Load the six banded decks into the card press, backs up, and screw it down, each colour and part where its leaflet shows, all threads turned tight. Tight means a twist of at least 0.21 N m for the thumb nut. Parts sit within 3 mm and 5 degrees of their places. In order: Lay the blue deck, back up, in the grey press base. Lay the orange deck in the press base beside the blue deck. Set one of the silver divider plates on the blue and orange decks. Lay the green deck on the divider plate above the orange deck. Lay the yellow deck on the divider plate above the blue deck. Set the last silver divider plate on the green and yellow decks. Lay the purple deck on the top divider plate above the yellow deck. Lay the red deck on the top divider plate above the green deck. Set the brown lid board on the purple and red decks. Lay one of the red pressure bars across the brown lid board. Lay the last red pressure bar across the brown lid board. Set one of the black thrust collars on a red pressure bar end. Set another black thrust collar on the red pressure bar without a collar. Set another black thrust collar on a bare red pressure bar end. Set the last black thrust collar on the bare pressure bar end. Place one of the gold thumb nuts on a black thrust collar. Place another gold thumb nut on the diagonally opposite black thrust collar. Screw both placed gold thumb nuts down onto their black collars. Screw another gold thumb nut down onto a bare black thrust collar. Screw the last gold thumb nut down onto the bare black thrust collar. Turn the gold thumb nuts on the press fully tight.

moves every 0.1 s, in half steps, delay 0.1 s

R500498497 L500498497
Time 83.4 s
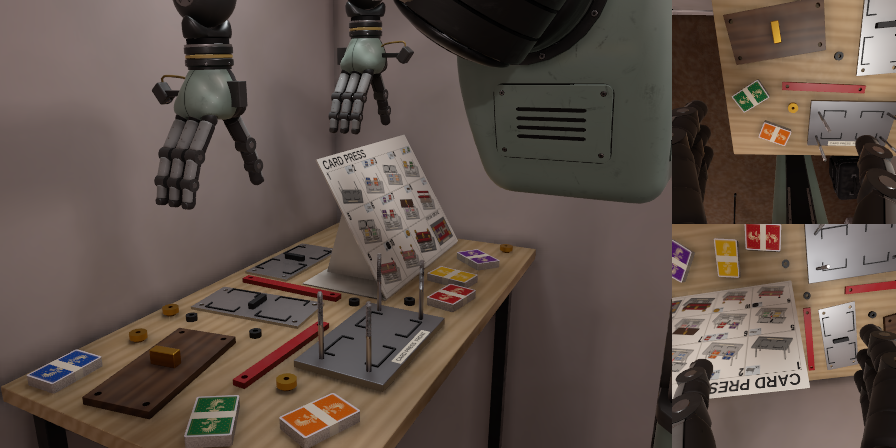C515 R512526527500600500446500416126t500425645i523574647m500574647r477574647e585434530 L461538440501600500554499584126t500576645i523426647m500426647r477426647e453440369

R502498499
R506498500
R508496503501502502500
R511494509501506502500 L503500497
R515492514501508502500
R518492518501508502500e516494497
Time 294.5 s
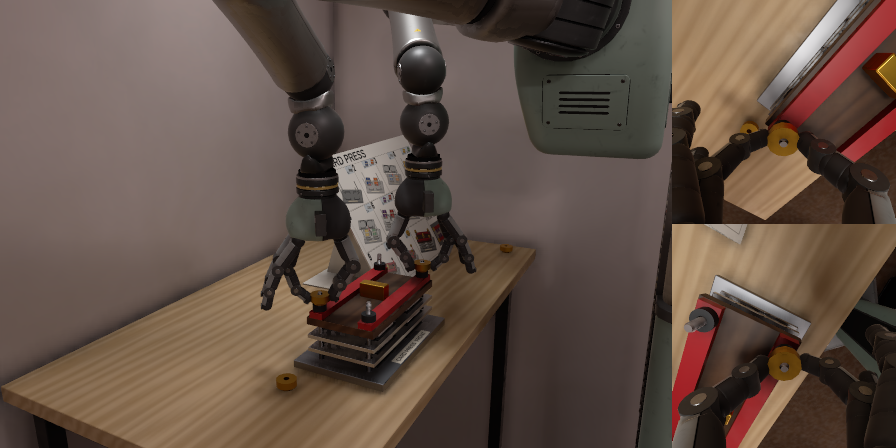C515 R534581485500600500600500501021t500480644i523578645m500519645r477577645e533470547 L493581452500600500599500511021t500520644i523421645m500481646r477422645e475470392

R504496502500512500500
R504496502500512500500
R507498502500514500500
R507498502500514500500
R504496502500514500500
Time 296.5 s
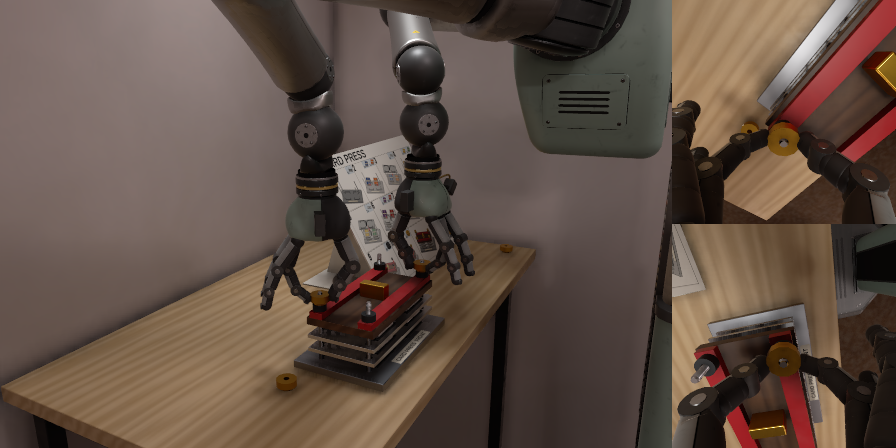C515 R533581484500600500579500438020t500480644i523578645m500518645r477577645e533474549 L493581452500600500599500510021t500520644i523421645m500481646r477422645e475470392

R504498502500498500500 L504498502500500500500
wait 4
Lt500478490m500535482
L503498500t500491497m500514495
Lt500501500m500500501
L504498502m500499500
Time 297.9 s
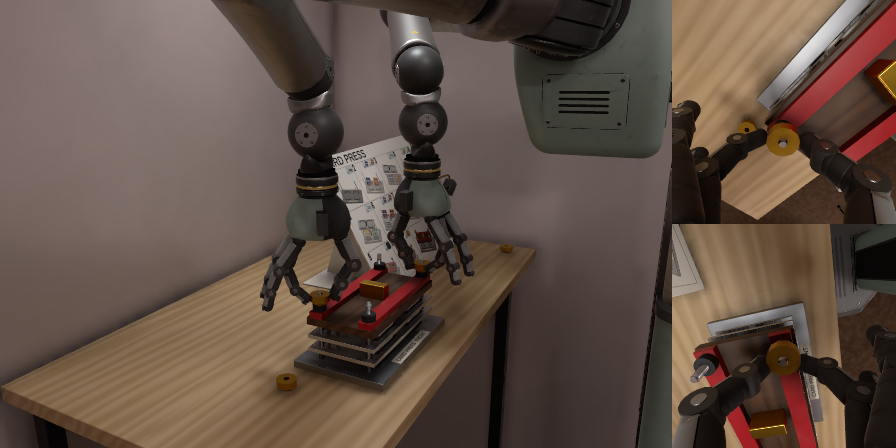C515 R533581484500600500579500439019t500480644i523578645m500518645r477577645e533474548 L493581452501600500591500541029t500523644i523420644m500477647r477421645e475471391

L503498503500404500500t500506501i500483489m500495500r500486492e500506500
L504498502500402500500t500502500i500487491m500498500r500487491
L504498502500402500500i500489492r500489492
L503498500500402500500i500492494m500501500r500491493
L503498500498404501500e499504496
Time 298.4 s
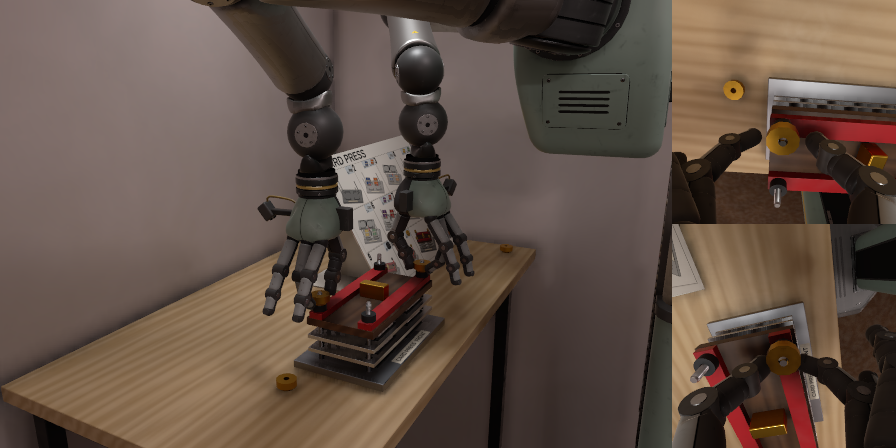C515 R533581484500600500579500439019t500480644i523578645m500518645r477577645e533474548 L493581452501600500522500598038t500528645i523400631m500472646r477402633e476474390

L504498502498404501500r500496497
L503498503498410501500r500497498
L501498502500442500500
hold
hold
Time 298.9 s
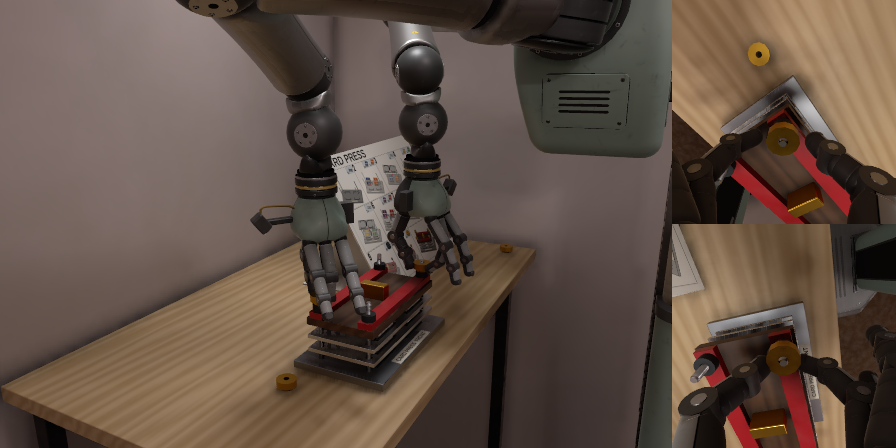C515 R533581484500600500579500439019t500480644i523578645m500518645r477577645e533474548 L493581452501600500461501592037t500528645i523398629m500473646r477397629e476475389

hold
Lt500497500m500503500
Lt500496500m500504500
Lm500504500
Lt500496500m500504500
Lt500496500m500504500
Lt500496500m500504500
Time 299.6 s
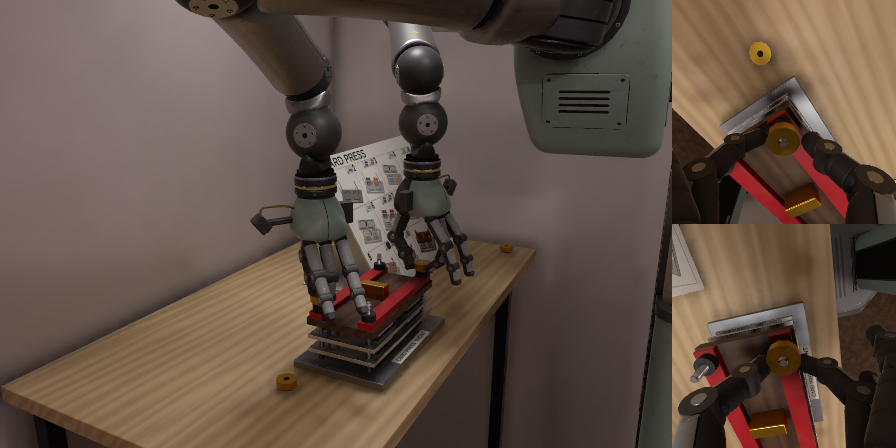C515 R533581484500600500579500439019t500480644i523578645m500518645r477577645e533474548 L493581452501600500461501592027t500523644i523398629m500478646r477397629e476475389

Rt500528486m500464479 Lt500496500m500499500
Lt500501500m500501500
L504498502498506501500t500491497i500501501m500517494r500502501
L504498502498520501500t500480492i500504503m500533485r500504504
L504498502501530502500t500472487i500507506m500541476r500506505
L504496502501532502500i500507505r500506505e501494502
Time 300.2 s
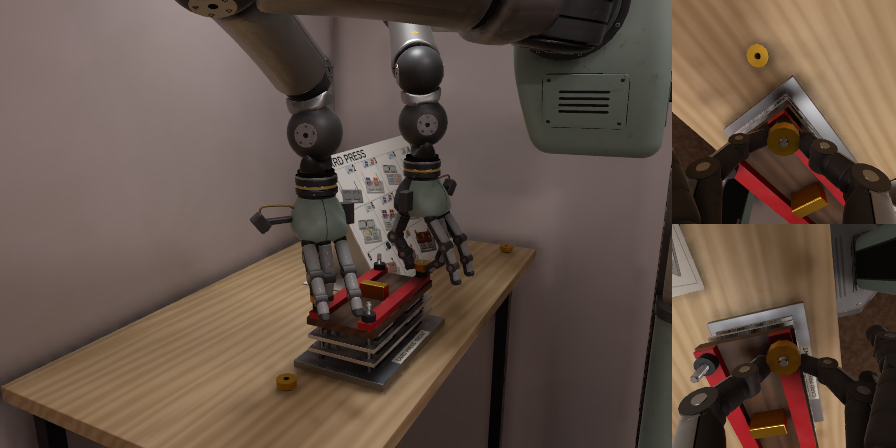C515 R533581484500600500579500439019t500481644i523578645m500518645r477577645e533474548 L493581452501600500477500597021t500520644i523402633m500481646r477402633e475475390

L504496502500532500500t500473487i500506505m500540477r500506505
L504496502500532500500i500506505r500506505
L504496502500528500500i500507504r500507505
L504496502500520500500
L504496502500516500500i500505503
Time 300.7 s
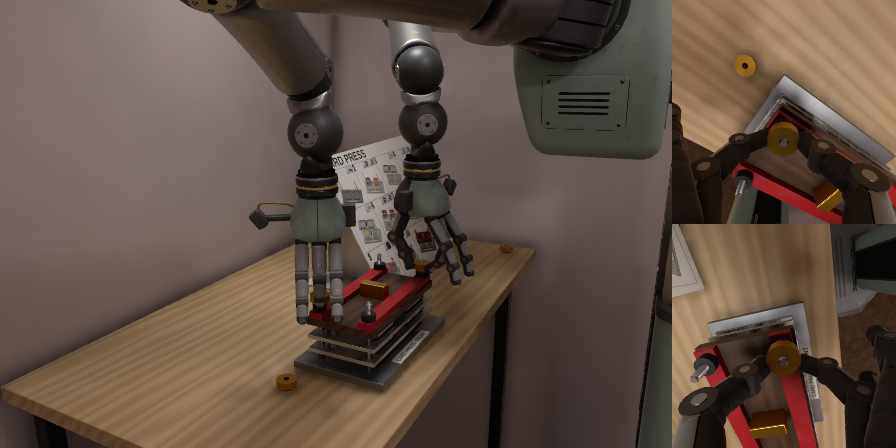C515 R533581484500600500579500439019t500481644i523578645m500518645r477577645e533474548 L493581452501600500499500600021t500520644i523412640m500481646r477410639e475474390

L503496503500514500500i500507504r500503502
L501496502500514500500i500507504r500503502
R504498502500500500500 L504498502500496500500
hold
Li500503501
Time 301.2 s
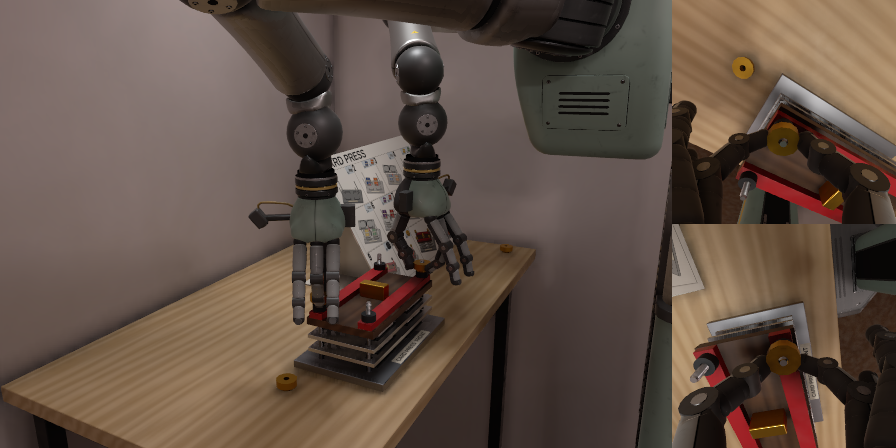C515 R533581484500600499579500439019t500481644i523578645m500518645r477577645e533474548 L493581452501600499501501600021t500520644i523420644m500481646r477414642e475475390

R504498502
hold
L504498502501506502500
L504498502501514502500
L504498502500516500500
hold
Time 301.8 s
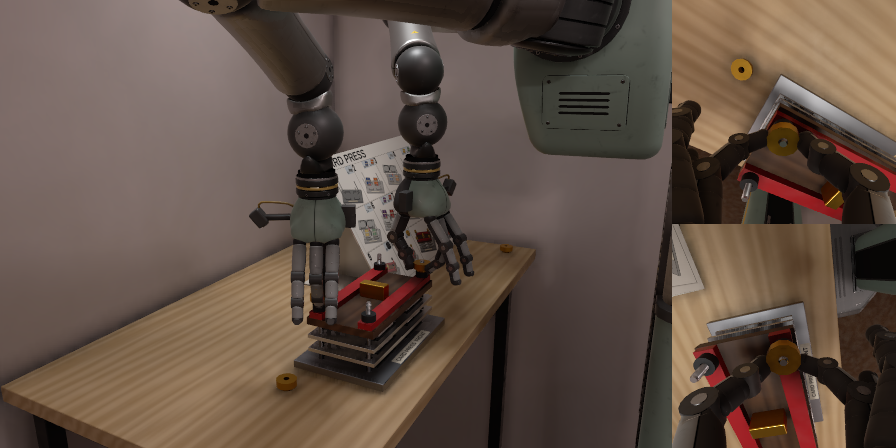C515 R533581484500600500579500439019t500481644i523578645m500518645r477577645e533474548 L493581452501600500508500600021t500520644i523421645m500481646r477414642e476475390

hold
R504500502t500521490m500471486 Lt500480491i500501500m500532485
Rt500507498m500490497 Lt500493498m500512497
Rt500499500m500500501 L504498502500504500500t500501500i500499500m500500501
R504498502m500501500 Li500499500m500500499
Lt500501500m500500499
Rt500500499m500500499 Lt500501500m500500499
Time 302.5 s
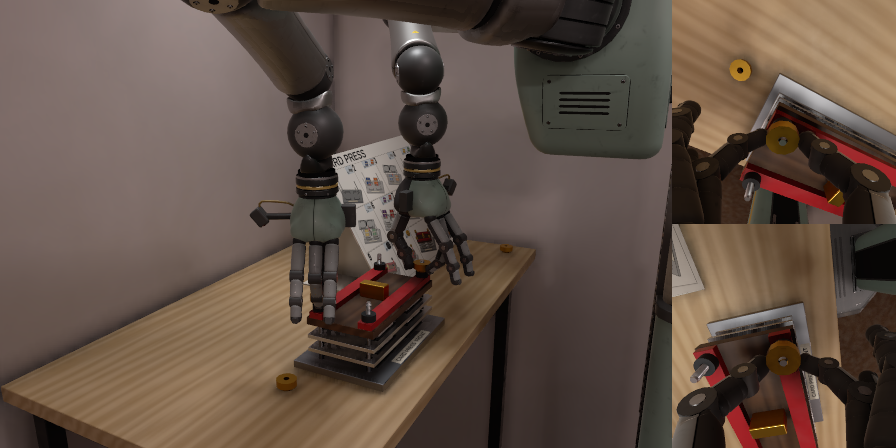C515 R533581484500600500579500439024t500478645i523578645m500520646r477577645e533474548 L493581452501600500510500599025t500521644i523421645m500478646r477414642e475474390

R503498500t500498500m500502500 L502496499t500503500m500499500
R503492500t500493500i500508496m500507500r500508496 L503492500t500507500i500492496m500495500r500495496
R504478502t500492500i500514492m500508501r500514492 L503478500t500509500i500486492m500494500r500491494
R504462502i500514492m500506501r500514492 L503460500t500506500i500484491m500495500r500487491
R503448500t500497500i500513492r500513491 L503448500i500487491r500489492
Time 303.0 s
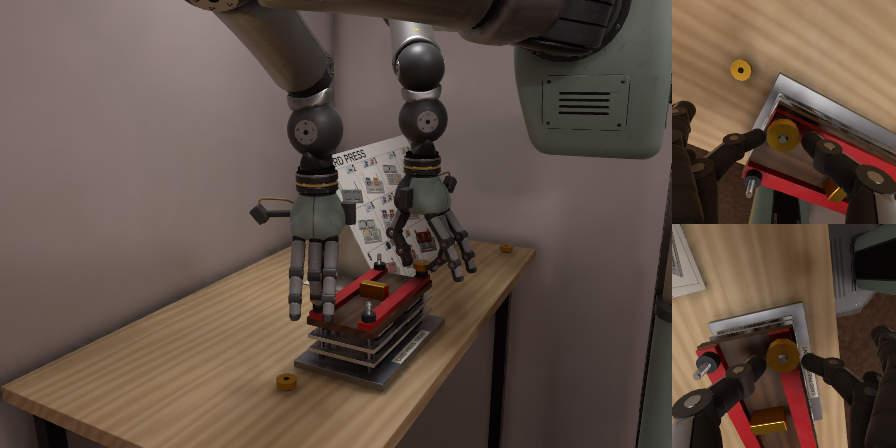C515 R533578484500600500579500439036t500472645i523586640m500526646r477586641e534471549 L493578452501600500510500599036t500528644i523412640m500474646r477408638e476472388

R503442500i500510493r500512492 L503444500i500489492
R503452500i500508494r500510493 L503452500i500495496r500496497
R501466502i500507494r500507494 L503464500498500501500r500496497e504476499
R501482502i500505496 L503480500i500496496e502484506
Li500497497e500496503
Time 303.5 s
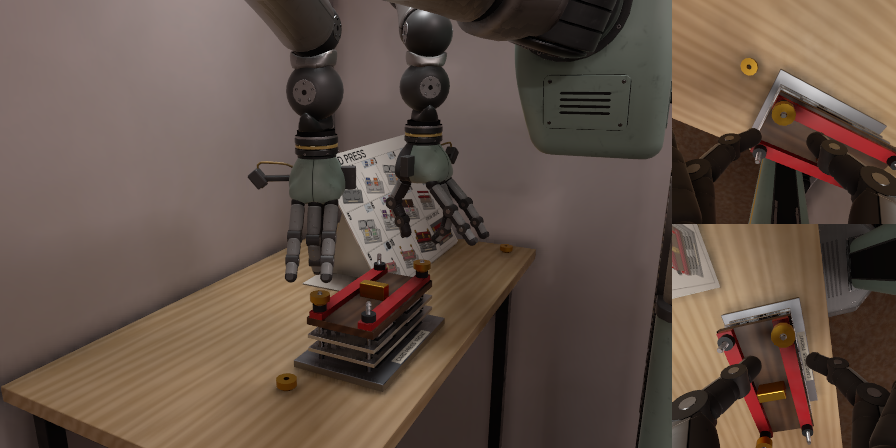C515 R533566484500600499579500439039t500470645i523600631m500528646r477601631e536464551 L493566452500600500510500599040t500530644i523400632m500472646r477399631e478466387

R503498500i500502499r500504496
Rr500504496
Rr500504496 Li500497498
hold
Li500496497 B499503500
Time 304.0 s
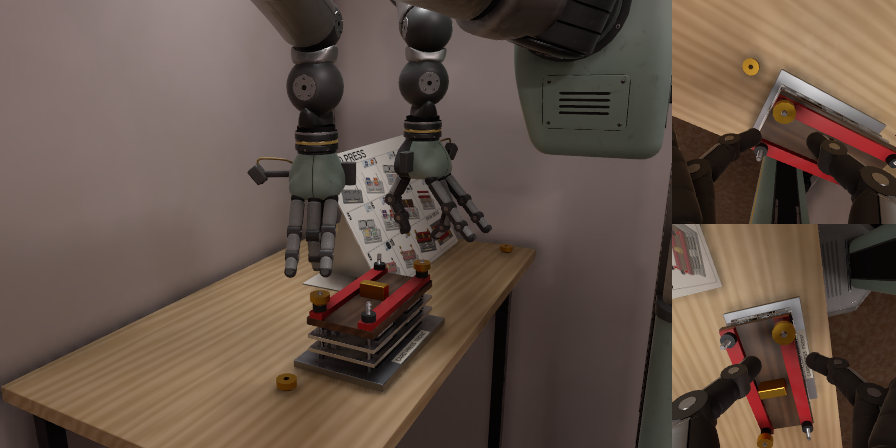C515 R533565484500600500579500439039t500470645i523603629m500528646r477598633e536463551 L493566452501600499510501599040t500530644i523400631m500472646r477398629e478466387

Li500498498 B496513500
Rr500504496 B491526500
B486538501
Li500498498 B483547501
Rr500506494 Li500497497 B482553501
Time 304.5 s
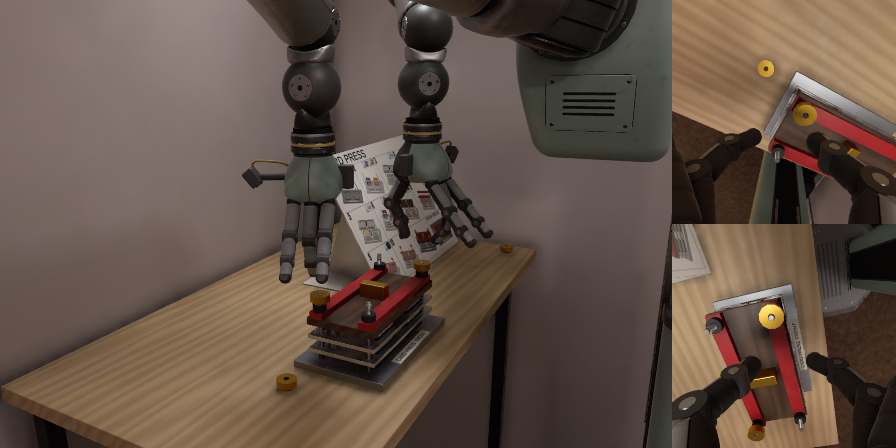C515 R531565468500600499579500439039t500470645i523603629m500528646r477598633e533463534 L491566435501600499510501599040t500530644i523400631m500472646r477398629e476466370

B482553501
B483549501
Rr500504496 B485544500
B488534500
B493520501
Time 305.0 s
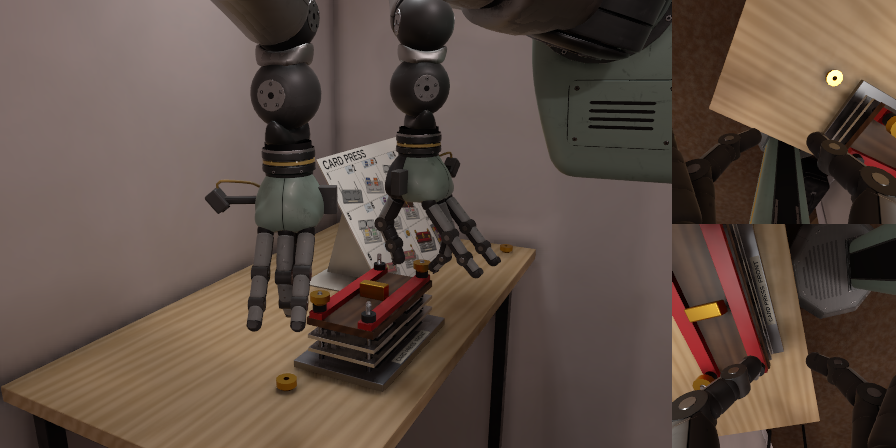C515 R526565440500600500580500439039t500470645i523603629m500528646r477599632e529463508 L486566408501600500510500600040t500530644i523400631m500472646r477398629e471466344

hold
hold
Rr500504496
hold
hold
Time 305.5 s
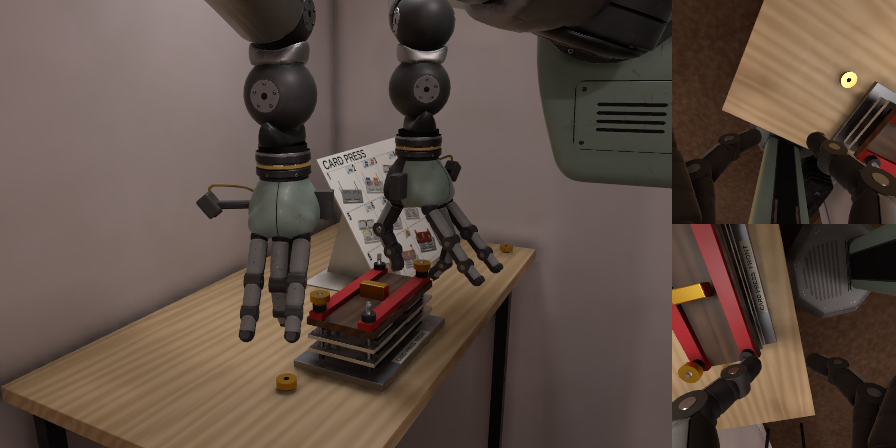C515 R526566440500600499580499439039t500470645i523603629m500528646r477598633e529463506 L486566408501600499510501600040t500530644i523400631m500472646r477398629e471466342

hold
Rr500504496
hold
hold
hold
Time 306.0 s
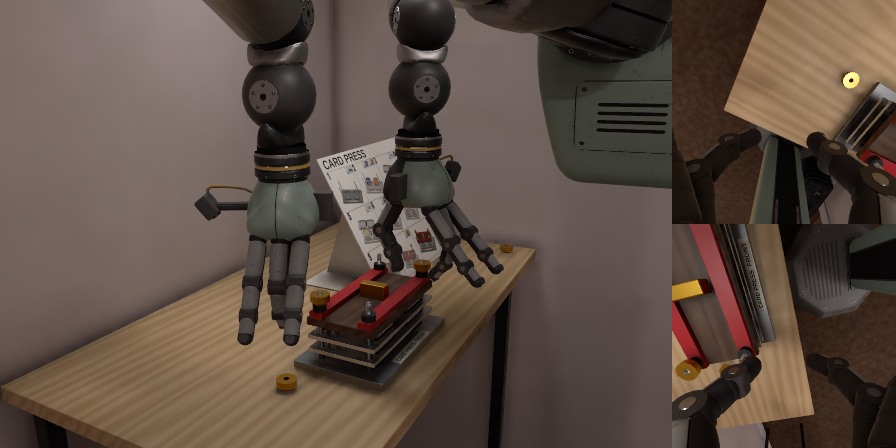C515 R526565439500600500580500440039t500470645i523603629m500528646r477598633e529463506 L486566406501600499510501600040t500530644i523400631m500472646r477398629e471466341

R507498526500504500500t500501500m500498500 L500514518500486500500
R511498556500508500500t500502500m500497499 L496532535500470500500
R514500583499510498500t500506499i500498502m500489498r500503498 L494548555500458500500
R515500598500512497500t500501500i500500499m500499500r500505496 L494556566501452502500
R519498605502514499500t500504499i500499501m500495499r500504497 L495562571500446503500
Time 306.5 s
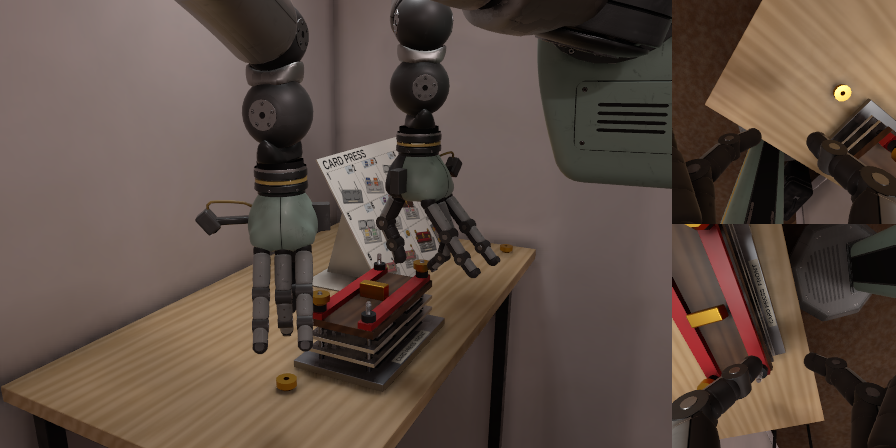C515 R527565452501600499576499435031t500473644i523602630m500522645r477599633e537464521 L485574415501600499485501599040t500530644i523400631m500472646r477398629e467472354

R519498602502514499500t500499501i500501499m500505501r500503497e572492583 L493560569501446502500
R521498598502514499500i500503497 L492558565501448502500
R524498598502514499500i500502498 L493556559501450502500
R527498598500514497500i500502498 L495544549501460502500
R528498600500514497500i500503497 L496530535501472502500
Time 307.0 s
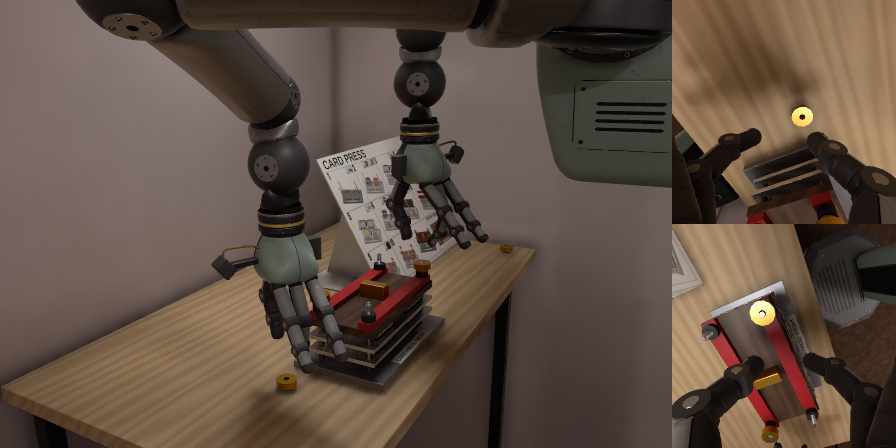C515 R533565484503600499565498424035t500472645i523600631m500526646r477603629e560463544 L482592434501600499437501578040t500530644i523400631m500472646r477398629e465484373

R531498597502512499500e597500551 L502514517501486502500
R534498595503512497500 L503504503
R537498592503514497500
R541498594502514499500 L500498497
R543498593502514499500 Le500492503
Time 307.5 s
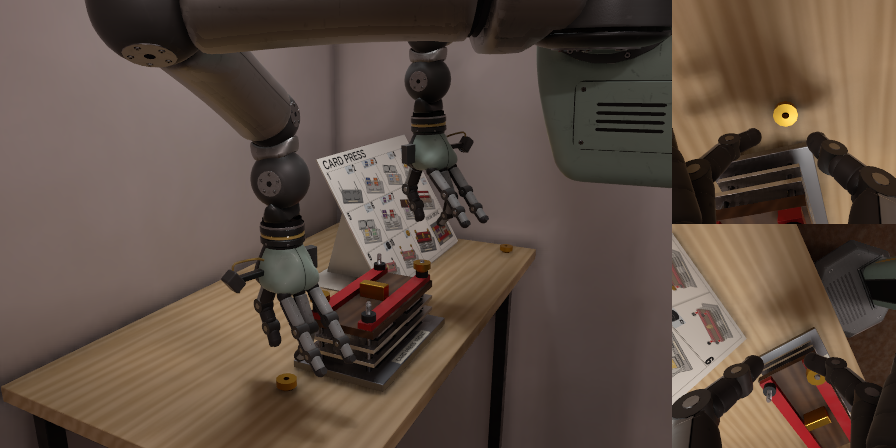C515 R541565508504600500556497417035t500472645i523600631m500526646r477603629e589466557 L482594437500600500433500574040t500530644i523400631m500472646r477398629e465486375

R543500593502514499500
R544502591503514497500e587514509
R547502589503514497500
R547506589503514497500
R550512586503514497500
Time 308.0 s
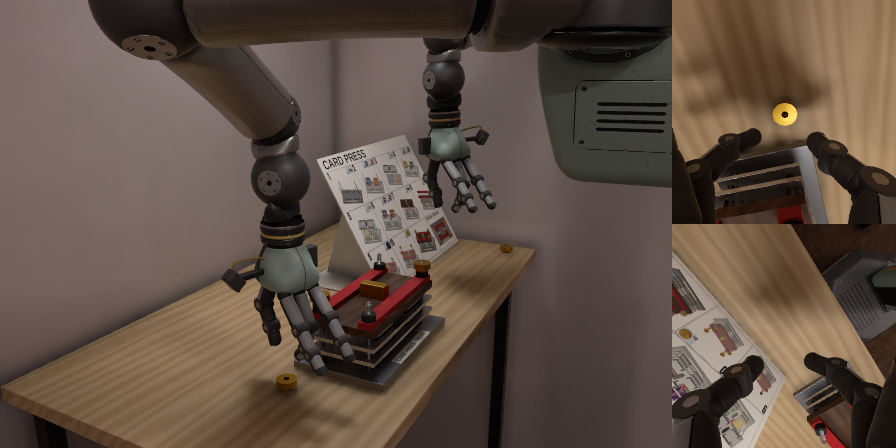C515 R555567537506600500543497410035t500472645i523600631m500526646r477603629e616472559 L482594437500600500433500574040t500530644i523400631m500472646r477398629e465485375

R552518585503514497500
R554524581503514497500
R555528576504514499500
R558534574503514500500
R559540568502512499500
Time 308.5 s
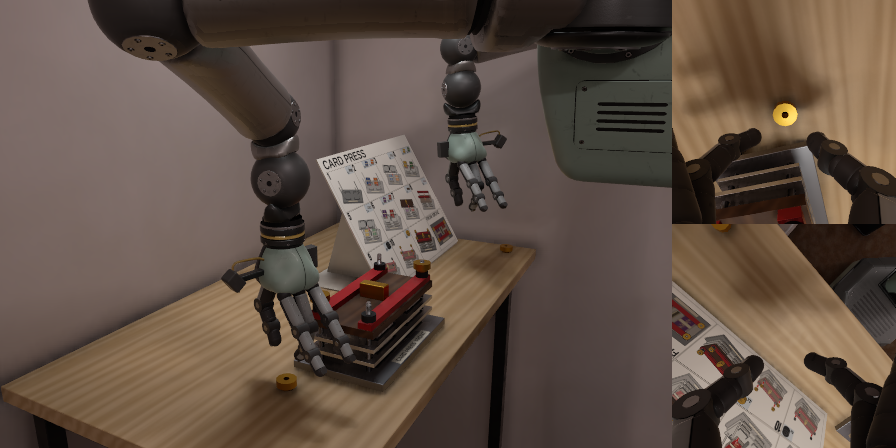C515 R569573558508600500532498405035t500472645i523600631m500526646r477603629e634481556 L482594437500600500433500574040t500530644i523400631m500472646r477398629e465485375

R559544568503512497500
R559544565503514497500
R560546564504514499500
R559546563504514499500
R557544560503512500500
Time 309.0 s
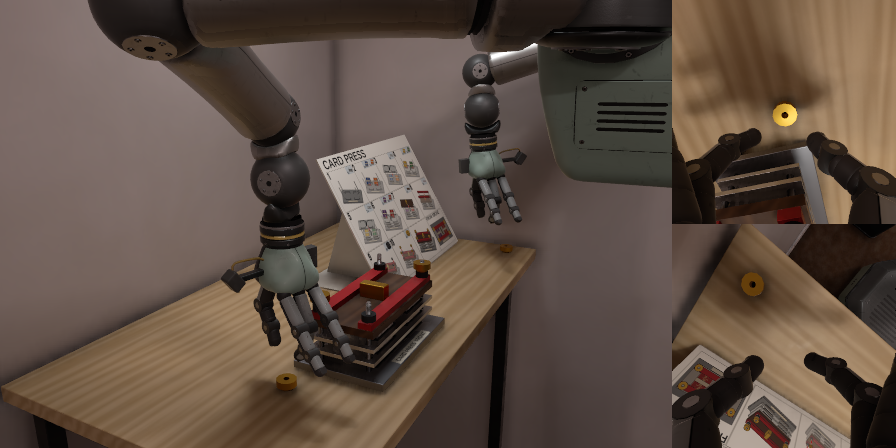C515 R587588579510600501518499402035t500472645i523600631m500526646r477603629e641486553 L482594437500600500433500574040t500530644i523400631m500472646r477398629e465485375

R546534547503510500500
R532524534502508499500
R516510515502504499500
R505502503
hold
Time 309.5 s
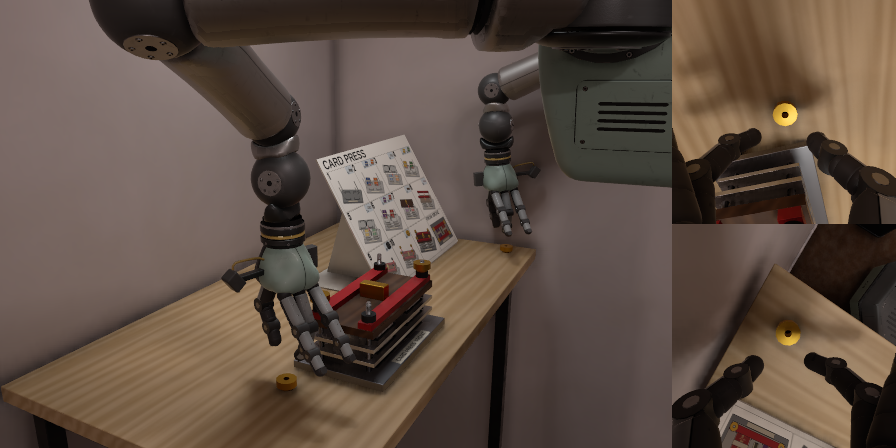C515 R594594588510599501513499401035t500472645i523600631m500526646r477603629e641486553 L482594437500600500433500574040t500530644i523400631m500472646r477398629e465485375

hold
hold
R500496497
L499500496
L499500493
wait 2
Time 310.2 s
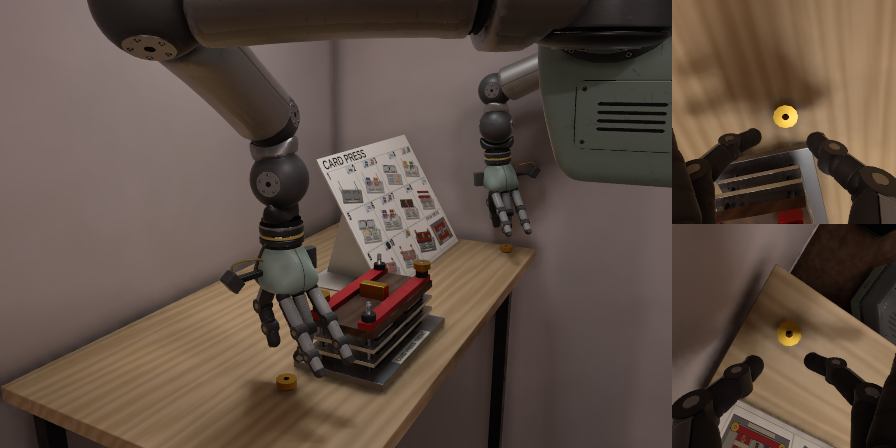C515 R594594588510599501513500401035t500472645i523600631m500526646r477603629e641486553 L481594436500600500433500574040t500530644i523400631m500472646r477398629e465485375

hold
R512514492502494493500t500498500m500502500 L500518500
R521532487504488489500 L498538501
R515544490504488489500 L497548500
R508546493501492492500e464508513 L499546498e504518505
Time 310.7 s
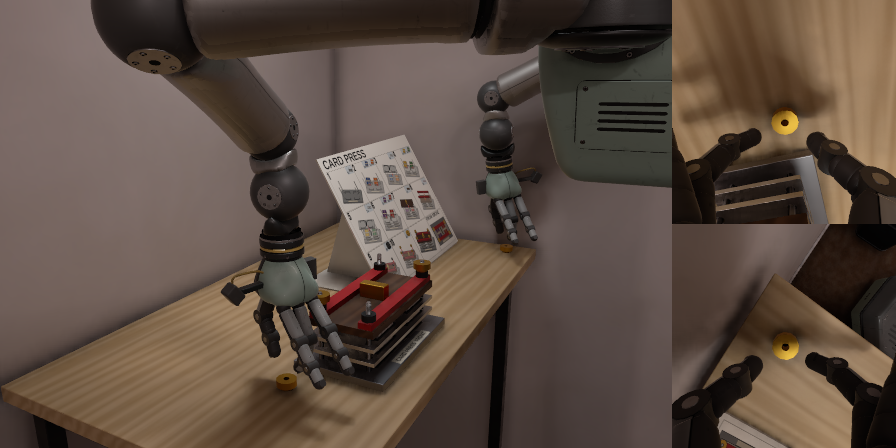C515 R597601587517598504520500402039t500471645i523600631m500528646r477603629e638486555 L481603437500600499433501574040t500530644i523400631m500472646r477398629e465489376

R505536496500496494500m500501500 L500534497e502522506
R505524496 L502520499
L503510497
L500502497
hold
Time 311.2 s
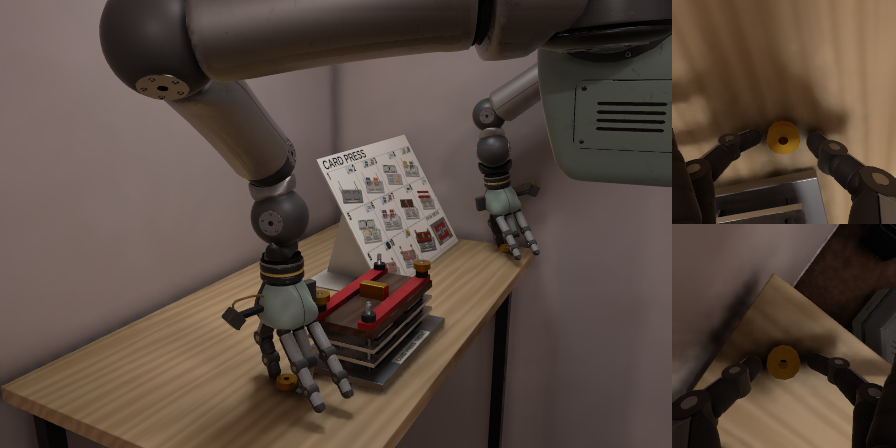C515 R598606586519598504521500402040t500471645i523600631m500528646r477603629e634488556 L481607437500600499433500574040t500530644i523400631m500472646r477398629e466493377

R500498497
hold
hold
R500498497
R498498494t500499500
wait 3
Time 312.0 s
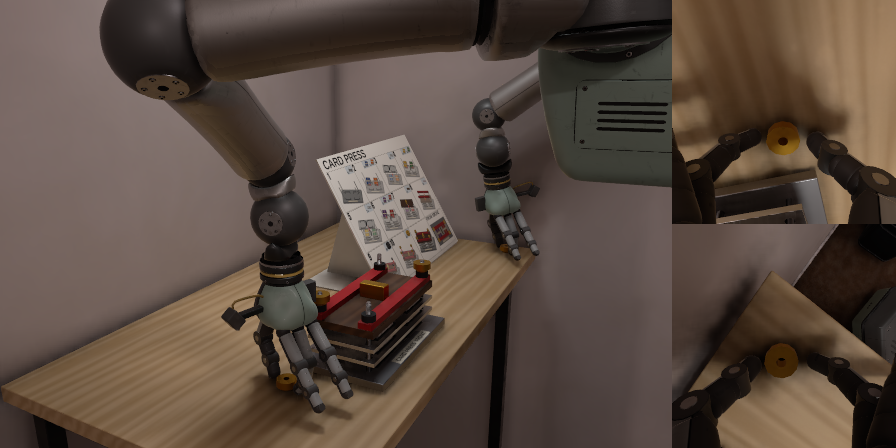C515 R597606586519598504521500402040t500470645i523600631m500528646r477603629e634488556 L481607437500600500433500574040t500530644i523400631m500472646r477398629e466493377

Rt500503500i500502498m500498500 L503500497t500498500i500498498m500502500
R502500499t500505500m500495500 Lt500496500m500504500
hold
Rt500505500m500496500 Lt500496500i500497497m500504500
Rt500505500m500496500 Lt500496500m500504500
Rt500505500m500496500 Lt500496500m500504500
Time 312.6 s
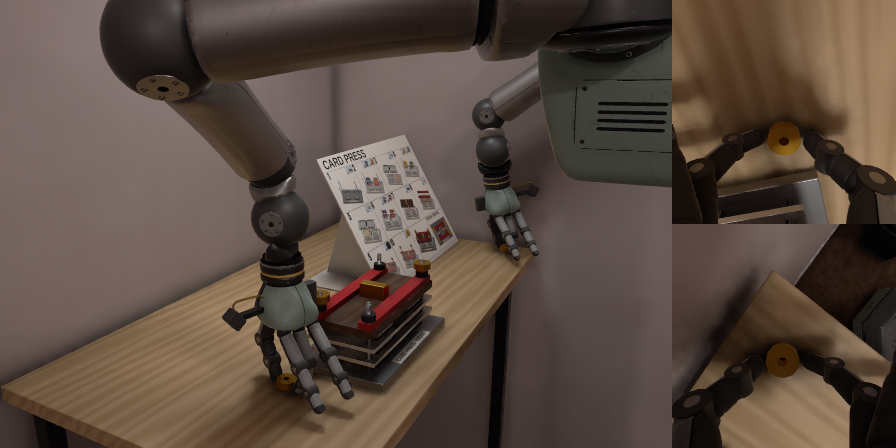C515 R597606586519598505521500402031t500474645i523600632m500523646r477603629e633488556 L481607437500600500433500574031t500525644i523401632m500477646r477398629e466493377

Rt500505500m500496500 Lt500496500m500504500
Rt500506500m500496500 Lt500496500m500504500
R503496495t500501500m500499500 L500496497t500499500m500502500
R503490495500498500500t500504498i500502498m500495498r500498502 L500490497t500497499i500498498m500506498r500503503
R496468493500494500500t500505498i500499501m500491497r500494505 L503466497500494500500t500495498i500502502m500510496r500506505
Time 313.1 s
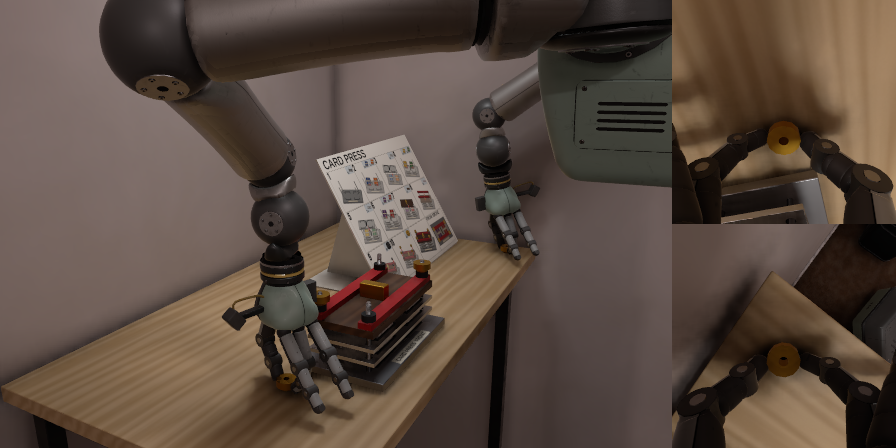C515 R597605586519598505522500402025t500477645i523599632m500520646r477602629e634488556 L481606436500600499432501574026t500523645i523402633m500479646r477398630e466493377

R487446482500488500500t500503498i500497503m500494498 L505442496501488502500i500505504m500509497
R468442456500474500500t500504499r500494505 L512428492501478502500t500494498i500506505m500509497r500506505
R448452434500460500500r500494505 L519424489500468500500i500506504m500509498r500506505
R438462422500454500500t500505499i500499501m500494498r500494505 L524422488500464500500i500505504r500507505
R434468417500454500500i500497502m500493498r500495504e484496506 L526422488500462500500r500507505e501454492
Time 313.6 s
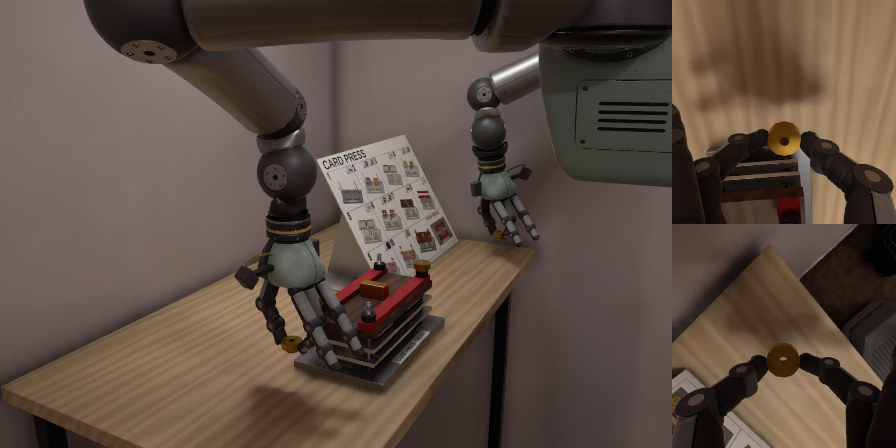C515 R587593573516598510548501412025t500477645i523596635m500520646r477594636e637486555 L485587435499600500417499556024t500522644i523410640m500480646r477407637e465483372

R435474419500456500500t500506499m500491498r500497502e455494515 L532426491500464500500e503438500
R434476417499454498500t500506498i500496503m500490497 L539428493499464498500r500504503e505436509
R434474420500454500500t500507498i500494504r500499501 L551442498499464498500e509442526
R434476414500454500500i500493504r500496502 L562458507500462500500e510452539
R435474416499456498500i500495503r500495503 L566478522500462500500i500501501r500499499e510478557
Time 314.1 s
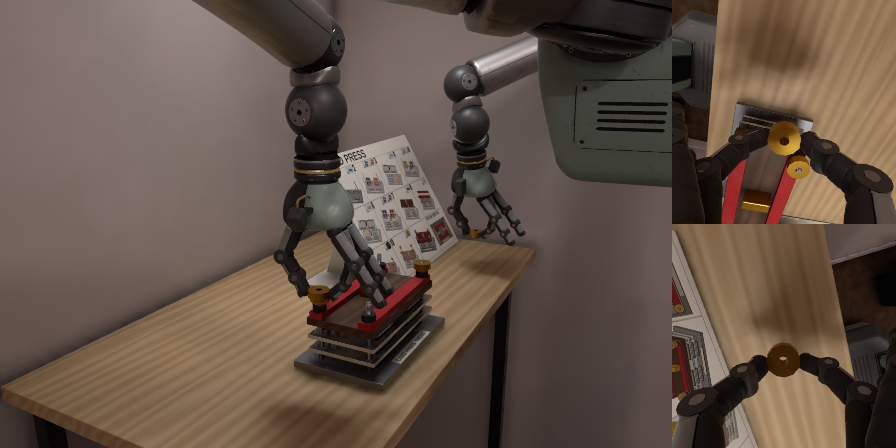C515 R568586550511598516581501442024t500478645i523589640m500519646r477590639e622484559 L497570435499600500403499524024t500522644i523411640m500480646r477413641e466468376

R434474417499456498500i500495503r500496502e403480510 L565494536500464500500e514488578
R432476418500454500500i500494503r500495503e396472505 L554500541500468500500e518482577
R435476419500454500500e391464496 L540500537502474499500e518490561
R437474417500454500500r500495502e389460485 L523498520502486499500e508500530
R435474416498456501500i500496502r500497501e388464477 Le502498506
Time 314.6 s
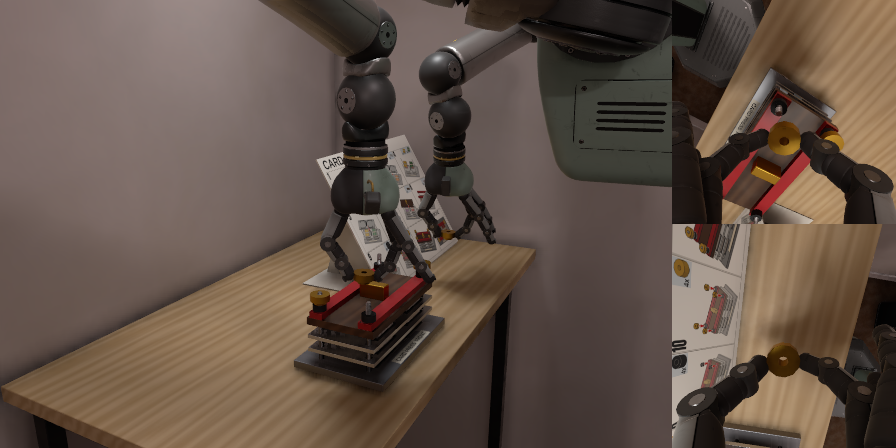C515 R549580528503598519598500482024t500478645i523581644m500519646r477583643e592476559 L510570445499600500400499498024t500522644i523413641m500480646r477415643e470465393

R435476416499456498500e386458466
R434474417500454500500i500497501r500496501e390460458
R435474419500454500500e405472457
R435476419497454500500e416478454
R436476420497456500500e419462443
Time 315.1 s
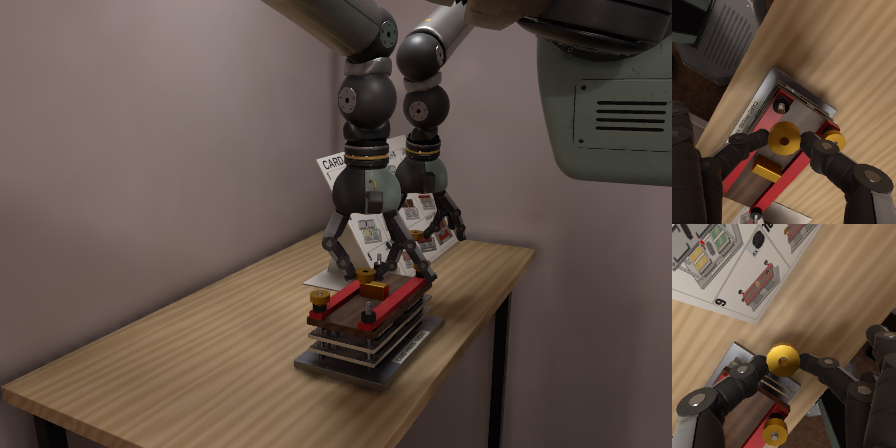C515 R529573503495598518595500530024t500478645i523578645m500520646r477577645e564467547 L510570445500600500400500498024t500522644i523413641m500480646r477415643e470464393

R436476423498458501500e425458438
R451480437500466500500
R465486453500474500500
R482492476
R496496493498496501500
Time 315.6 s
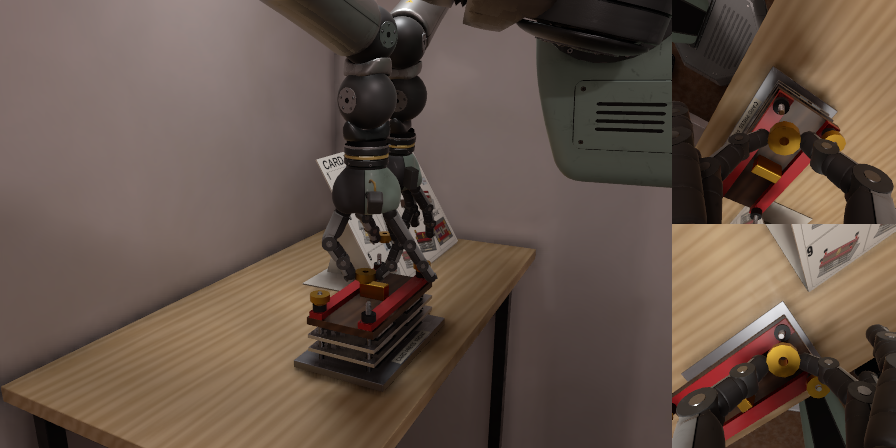C515 R518569490491598516586500552024t500478645i523578645m500520646r477577645e550460535 L510570445500600500400500498024t500522644i523413641m500480646r477415643e470464393

hold
hold
hold
hold
R498512510503500500500 L504514489497500497500
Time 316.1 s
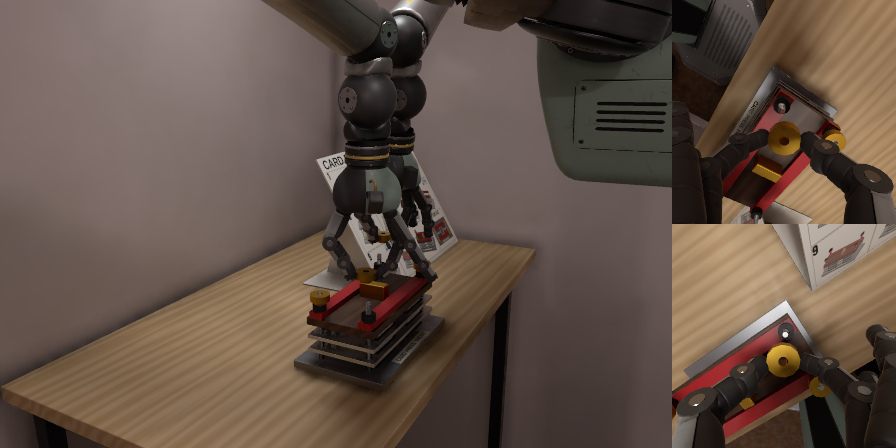C515 R518569490490598516585500552024t500478645i523578645m500520646r477577645e551460536 L510570445500600500400500498024t500522644i523413641m500480646r477415643e470464393

R494526521 L506528482496500495500
R493530517 L504530486496500495500
R497524505502500499500 L503522495497500497500
R501516502 L503516497
R503510500501500502500 L503510497
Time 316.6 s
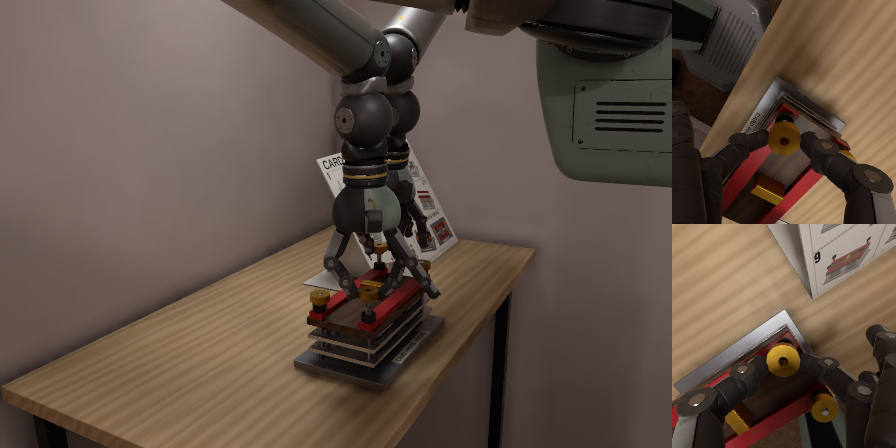C515 R517576494491598517585498552024t500478645i523578645m500520646r477577645e550465536 L510577442503600497400503498024t500522644i523413641m500480646r477415643e469470393

L503504497
L502500499
hold
R500498497
R500500497 L502500499
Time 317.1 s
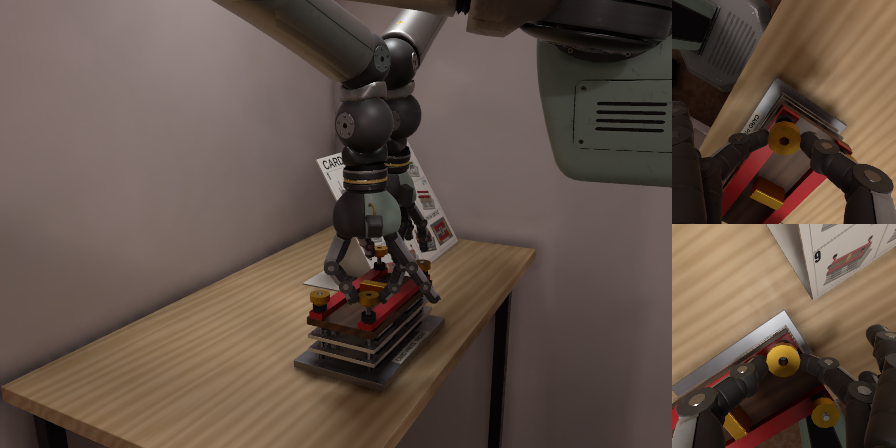C515 R517577494491598517586499552024t500478645i523578645m500520646r477577645e550466536 L511577442503600498400503498024t500522644i523413641m500480646r477415643e469470393

R502508499 L502508499
R502514499 L502514499
L502510499
R503502497
hold
